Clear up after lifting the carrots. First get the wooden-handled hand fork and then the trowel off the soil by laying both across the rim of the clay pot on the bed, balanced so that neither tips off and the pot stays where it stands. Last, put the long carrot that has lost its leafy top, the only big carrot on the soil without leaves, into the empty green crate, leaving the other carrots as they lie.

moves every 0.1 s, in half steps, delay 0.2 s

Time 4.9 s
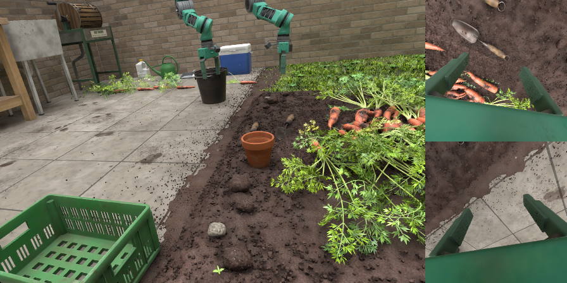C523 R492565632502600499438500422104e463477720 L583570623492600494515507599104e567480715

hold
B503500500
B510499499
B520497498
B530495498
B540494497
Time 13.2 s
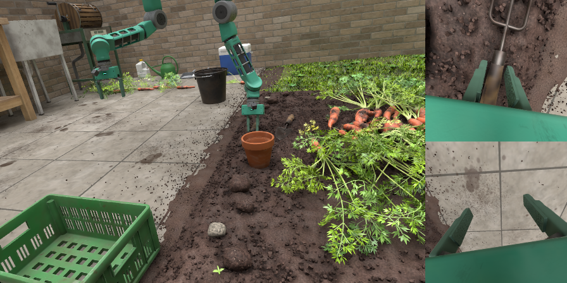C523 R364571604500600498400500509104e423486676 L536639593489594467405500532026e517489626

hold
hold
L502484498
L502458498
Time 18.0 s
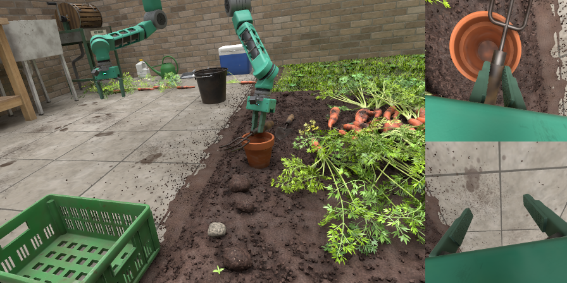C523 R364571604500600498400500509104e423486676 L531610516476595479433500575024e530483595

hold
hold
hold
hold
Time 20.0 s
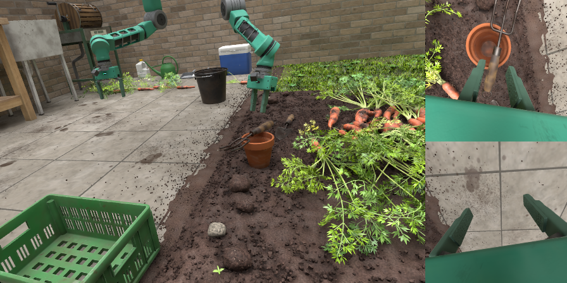C523 R365571602500600498400500508104e424487675 L534589519476595478432500574041e527487614

B499538557
B498545566
B498547570
B497547569
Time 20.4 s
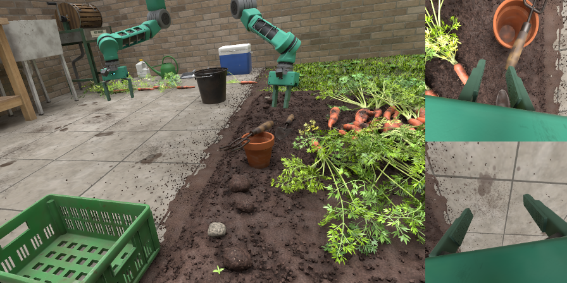C523 R387571582500600498400500493104e434487664 L568589526480595475422500562041e545487619

B498544565
B498537555
B499528542
B499517526
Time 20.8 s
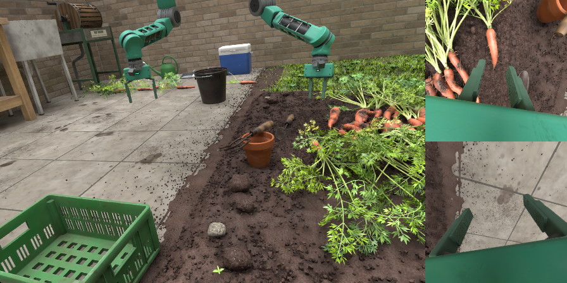C523 R419572564501600498403500474104e448487652 L607589542485595471412500547041e566487629

hold
hold
hold
hold
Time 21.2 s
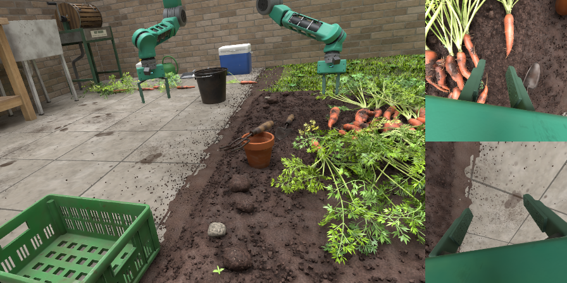C523 R426572561501600498405500470104e452487650 L615589547486595471410500543041e571487632

hold
hold
hold
hold
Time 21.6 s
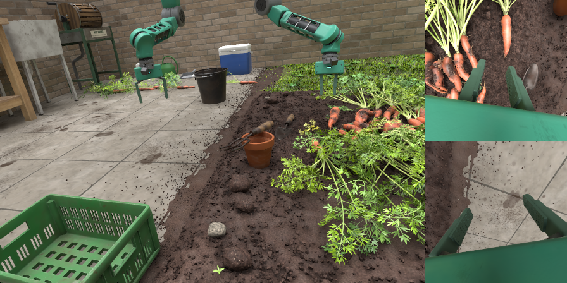C523 R426572561501600498405500470104e452487650 L615588547486595471410500543041e571487632

hold
hold
hold
L491500525500500500515
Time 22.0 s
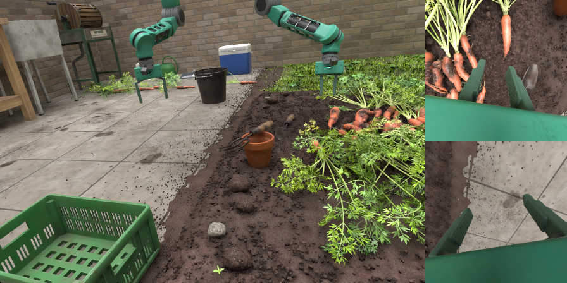C523 R425571561501600498405500470104e452487650 L614589547486595471410500543041e571487632

L477502554
L462508586
L456512601
L457516607498500500500
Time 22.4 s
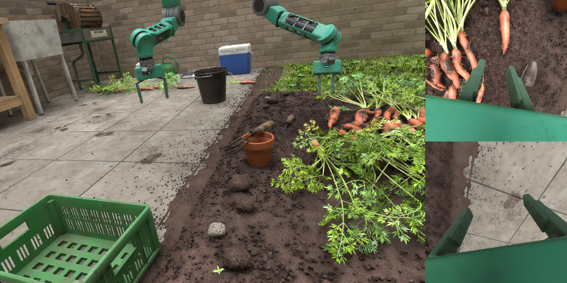C523 R426571560501600498405500470104e452487650 L611589556486595471410500543045e565487639

L458520605
L460528601
L457538599500502500500
L459548597
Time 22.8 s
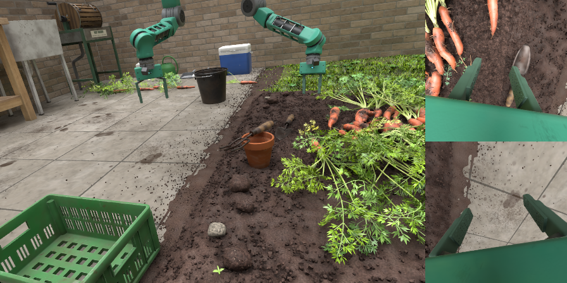C523 R426572561501600498405500470104e452487650 L602593576486594470410500543056e552485652

L461556594
L464560588500500500500
L464566586
L467572579
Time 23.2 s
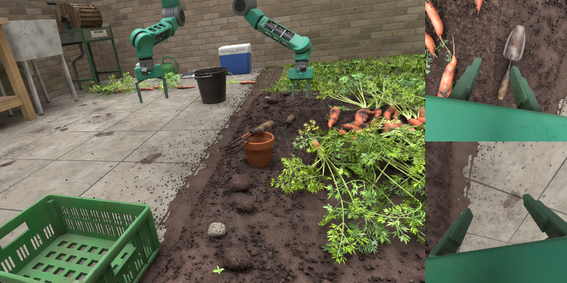C523 R425571561501600498405500470104e452487650 L595603595485594470410500544056e543483655

L470574573500500500500
L478564558
L486548540
L493526521
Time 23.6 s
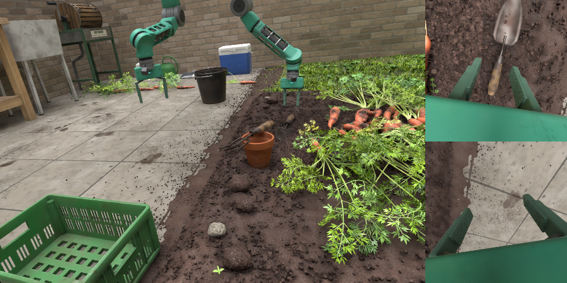C523 R425571561501600498405500470104e452487650 L588617609485594469410500544056e541485649

hold
hold
L500500500
hold
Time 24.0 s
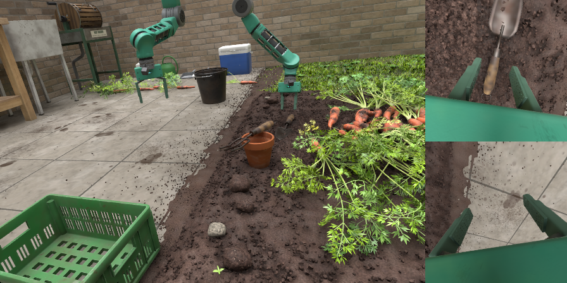C523 R425571561501600498405500470104e452487650 L587620612485594469410500544056e542485647

L499514494
L492538485
L487560480
L489572477
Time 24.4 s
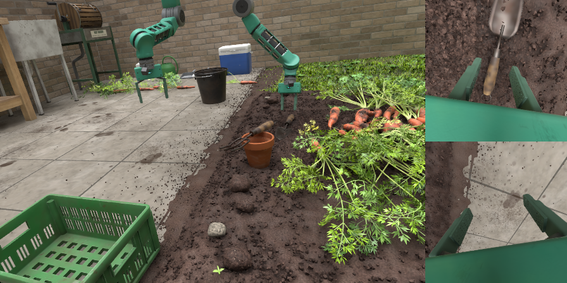C523 R425571561501600498405500470104e452487650 L587623610485594469410500544056e545486647

L492570483
L496560488
L499538496
L500518500
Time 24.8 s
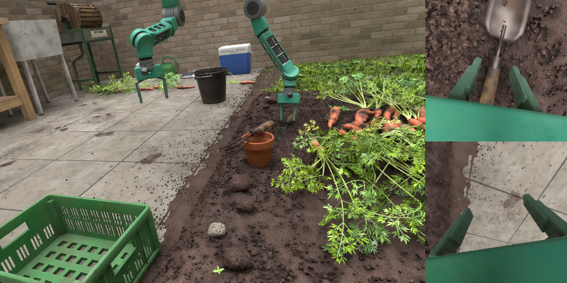C523 R425571561501600498405500470104e452487650 L585637607485594469410500544056e561490642

hold
hold
hold
L500500500500500500460
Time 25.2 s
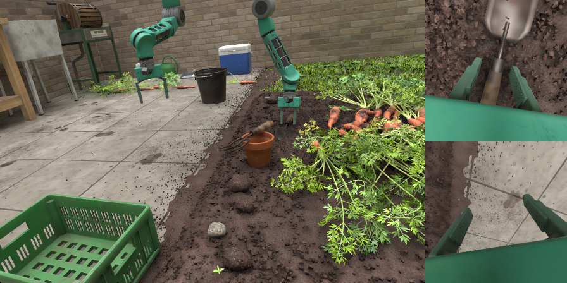C523 R425572561501600498405500470104e452487650 L585639607485594469410500544056e566490640

L502500498500500500460
L502500500500500500460
L500500500
hold
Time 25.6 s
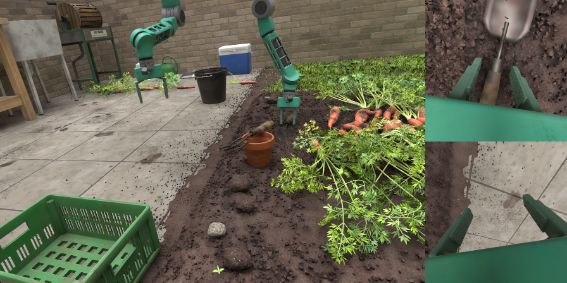C523 R426572561501600498405500470104e452487650 L585639607485594469410500544055e566490640

L498500500500500500460
L500500500500500500460
hold
hold
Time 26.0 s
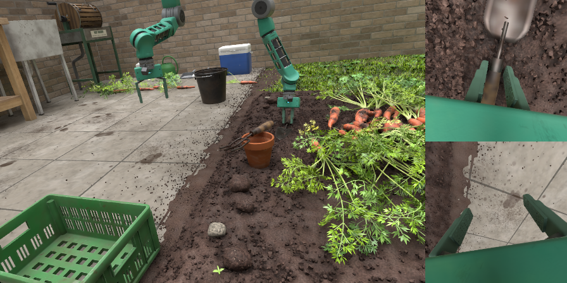C523 R425571561501600498405500470104e452487650 L585639607485594469410500544023e566490640

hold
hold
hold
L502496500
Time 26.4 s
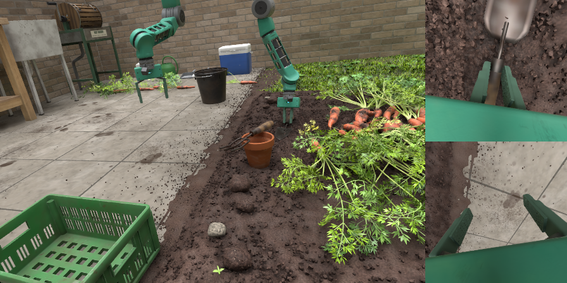C523 R425571561501600498405500470104e452487650 L585639607485594469410500544023e566490640

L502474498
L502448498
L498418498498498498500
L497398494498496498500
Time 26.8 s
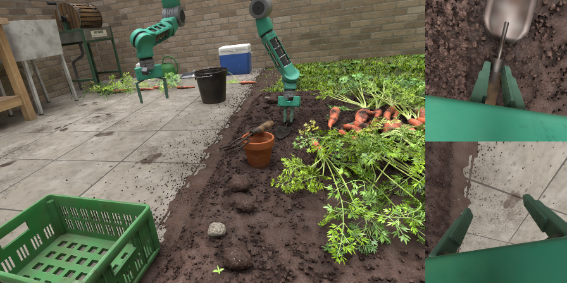C523 R426572561501600498405500470104e452487650 L586634606485594470410500544024e558489644

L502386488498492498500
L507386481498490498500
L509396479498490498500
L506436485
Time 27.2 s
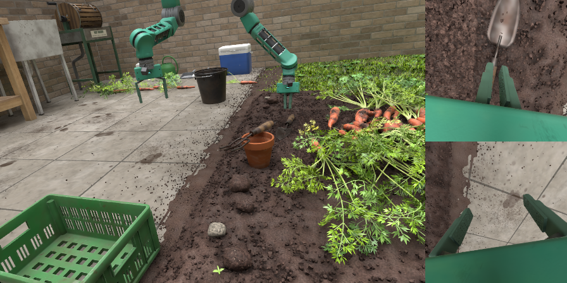C523 R425571561501600498405500470104e452487650 L585613605488594468408502540005e538482654

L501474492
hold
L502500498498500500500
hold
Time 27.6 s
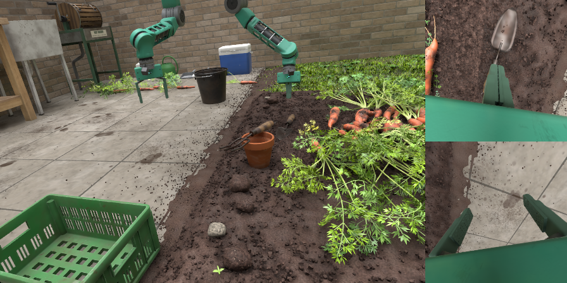C523 R425572561501600498405500470104e452487650 L586605603489594468407502537000e535480658

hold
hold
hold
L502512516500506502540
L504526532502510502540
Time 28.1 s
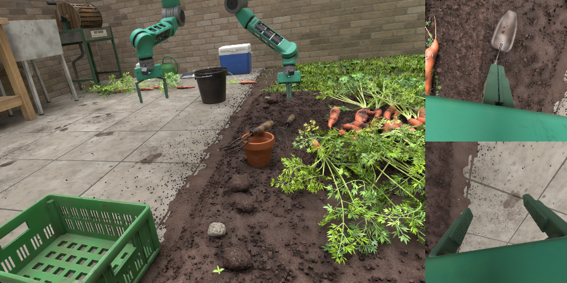C523 R425571561501600498405500470104e452487650 L586605603489594467407502537000e534480658

L507548537502512502540
L505564534502510502540
L505564523502506502540
L504550516502504500540
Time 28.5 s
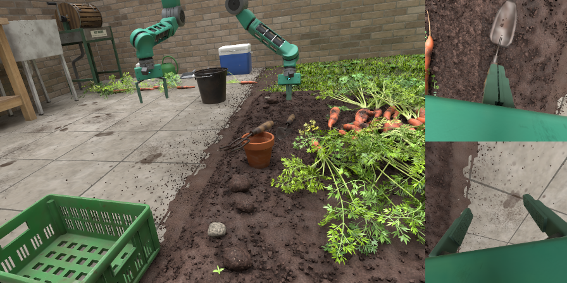C523 R425571561501600498405500470104e452487650 L587612608486594468410501543007e538483650

L503526508502502500537
L499510504
hold
hold
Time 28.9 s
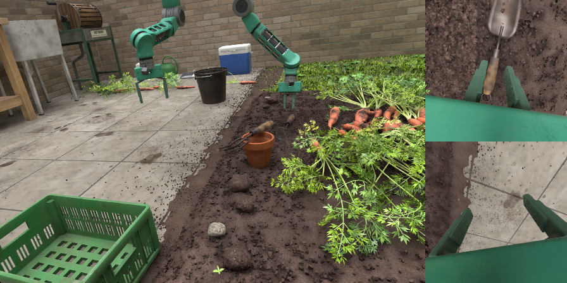C523 R426571561501600498405500470104e452487650 L588620611484594470411500545042e543485647

hold
L496526488
L491552479
L489572477
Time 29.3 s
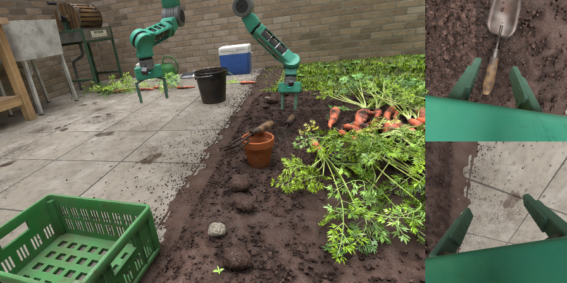C523 R425571561501600498405500470104e452487650 L588620611485594470411500545057e544486647

L493572481
L496564488
L497550494
L498528498500498500500
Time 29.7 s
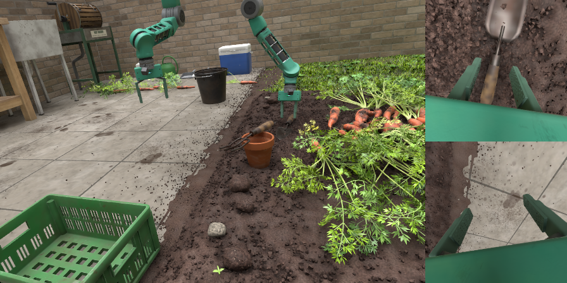C523 R425571561501600498405500470104e452487650 L586634607484594470411500545057e560489642

hold
hold
hold
hold
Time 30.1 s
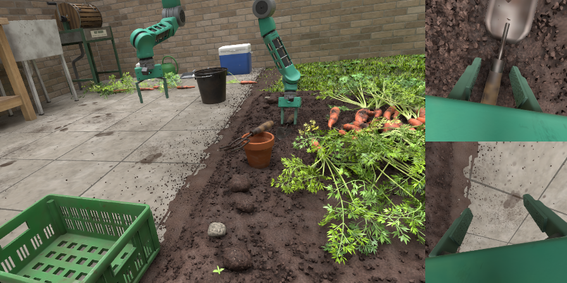C523 R426572561501600498405500470104e452487650 L586639606485594469410500544057e567490639

L504500499500500500460
L502500500500500500460
L500500500500500500460
hold
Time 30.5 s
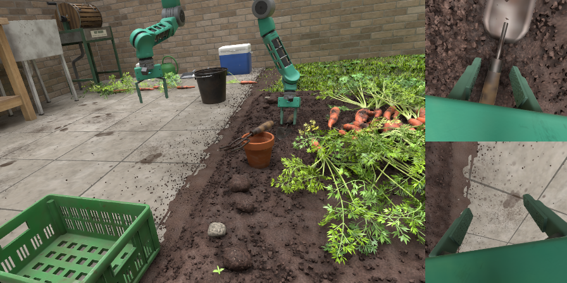C523 R425572561501600498405500470104e452487650 L586639606485594470410500544057e567490639

L500500500500500500460
L500500500500500500460
L502500500500500500461
hold
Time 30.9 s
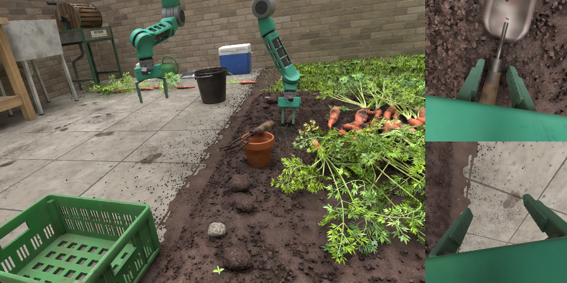C523 R425571561501600498405500470104e452487650 L585639606485594470410500544035e567490639

hold
hold
hold
hold
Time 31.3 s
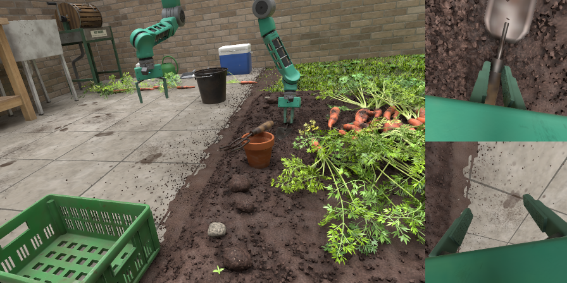C523 R425571561501600498405500470104e452487650 L586639606485594470410500544023e567490639

L500488500
L500466500
L500438498
L497412496498498498500
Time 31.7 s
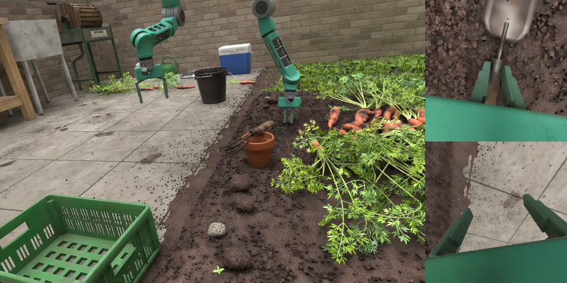C523 R426572561501600498405500470104e452487650 L586637606485594470410500544022e562490642

L501392490498494498500
L504384485498492498500
L509384479498490498500
L511386476496488499500
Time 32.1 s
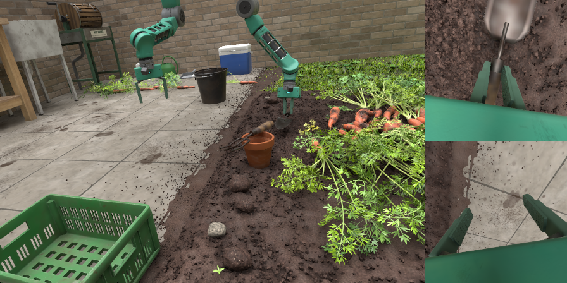C523 R425571561501600498405500470104e452487650 L585620605486594469409501542022e541484653

L512390470495486497500
L511402464495480497500
L512422460495478495500
L515454462495478495500
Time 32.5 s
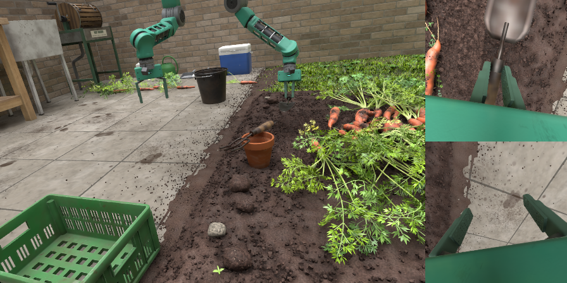C523 R425571561501600498405500470104e452487650 L587598601491594467406503535022e532476662

L514484470495482497500
hold
L503500493
hold
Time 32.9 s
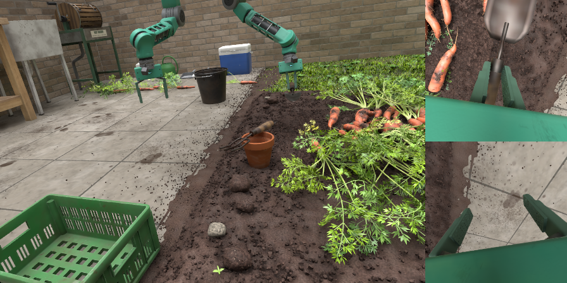C523 R425572561501600498405500470104e452487650 L590590594498593464402507521022e534475667

hold
hold
B503500495
B511499485
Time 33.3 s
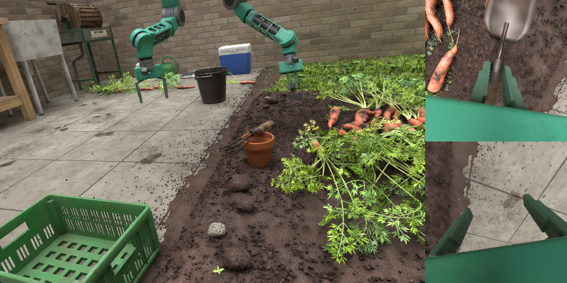C523 R425571561501600498405500470104e452487650 L590590594499593463402507521022e534475667

B521498470
B531497456
B539496444
B545494435
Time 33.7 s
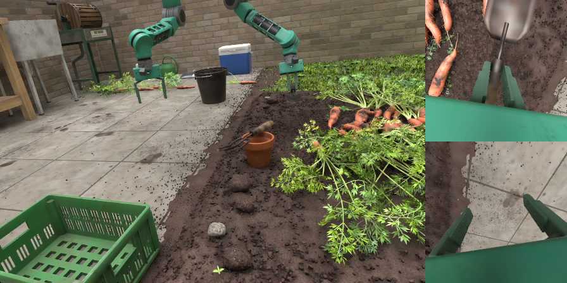C523 R421572561501600498403500476104e453487647 L587591585496593464404507527022e536475657

B550493428
B552493425
B553493423
B551493425
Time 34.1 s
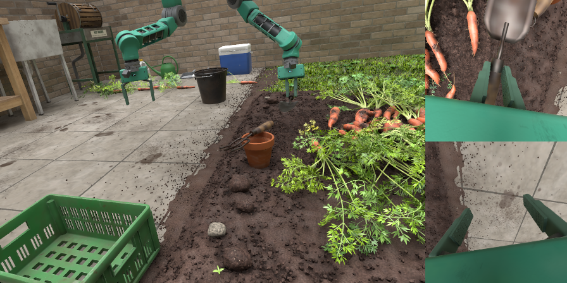C523 R406572558500600497400500495104e453487637 L573590550490593465411507545022e537475631

B547493431
B542494439
B535496450
B527498461
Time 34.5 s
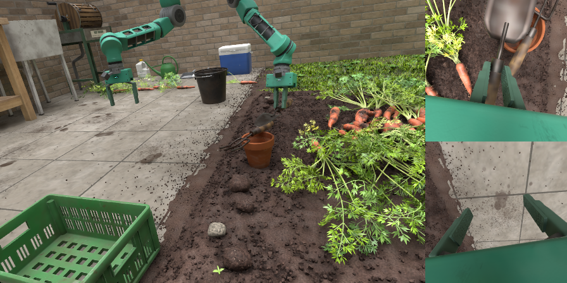C523 R389571559500600497401500516104e452487628 L550590515482593468422507562022e533475604

B517499475
hold
hold
hold
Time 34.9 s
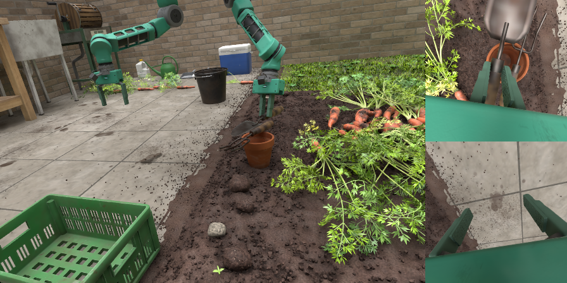C523 R380571561499600497403500526104e451487624 L537590501479593470429507570022e530475594

hold
hold
hold
R500500498 L495518497
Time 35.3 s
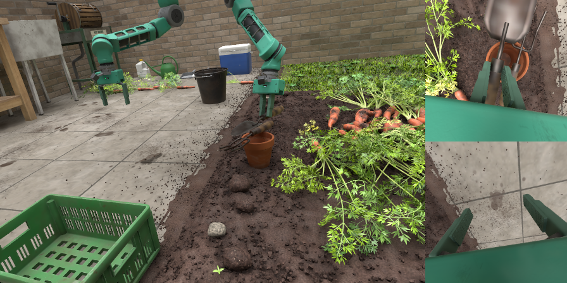C523 R381572563499600498403500526104e451487624 L538590503479593470429507570022e530475594

L494540499
L494554499
L497554496
L500548498
